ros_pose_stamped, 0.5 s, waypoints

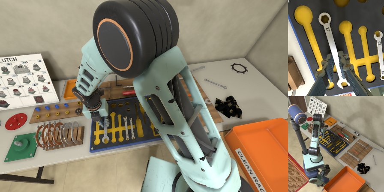R 210 447 48, 0 0 -100, 46 -89 0, 13. Base. Camera -9 157 680, 58 18 -80, 30 -96 0
pose: {position: {x: 0.2101, y: 0.4466, z: 0.0483}, orientation: {x: 0.971, y: 0.238, z: -0.001, w: 0.001}}
gripper: {position: 0.0135}
base: {forward: 0.0000, left: 0.0000, turn_left: 0.000}

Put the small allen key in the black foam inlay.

pose: {position: {x: 0.2100, y: 0.4461, z: 0.0519}, orientation: {x: 0.972, y: 0.236, z: -0.001, w: 0.001}}
gripper: {position: 0.0387}
